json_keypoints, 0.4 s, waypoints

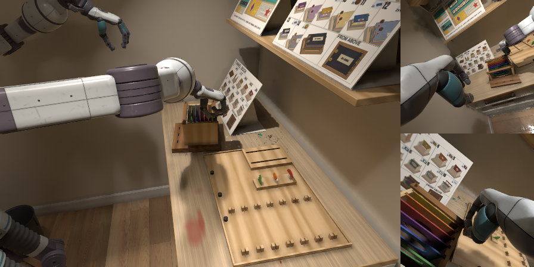R 890 40 173, 9 -6 -99, 95 -29 10, 0, tips 24 49 134, 28 66 136, 9 54 93. L 588 393 464, 11 -1 -99, -99 11 -11, 30, tips 21 -33 153, 30 -83 155, 6 -83 155. Base. Camera 408 -855 746, 34 77 -54, 90 -44 -5
{"right": {"points": [879.3, 46.6, 292.5, 880.5, 42.5, 172.2, 899.6, 36.7, 174.2], "thumb": [24.0, 48.8, 133.9], "index": [27.6, 65.9, 135.9], "middle": [9.0, 54.4, 92.8]}, "left": {"points": [574.3, 394.1, 582.8, 563.1, 396.0, 460.8, 612.1, 390.3, 466.3], "thumb": [21.2, -32.8, 153.4], "index": [29.6, -82.8, 155.0], "middle": [5.8, -83.0, 154.7]}, "base": [0.0, 0.0, 0.000]}

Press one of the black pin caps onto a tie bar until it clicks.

{"right": {"points": [879.9, 45.6, 280.1, 880.6, 42.5, 159.7, 899.6, 36.7, 161.6], "thumb": [25.1, 58.6, 128.0], "index": [29.7, 56.0, 130.3], "middle": [9.0, 53.8, 87.9]}, "left": {"points": [573.3, 393.5, 581.7, 563.1, 395.8, 459.6, 612.3, 390.1, 465.6], "thumb": [21.4, -33.1, 153.5]}, "base": [0.0, -0.2, 0.000]}
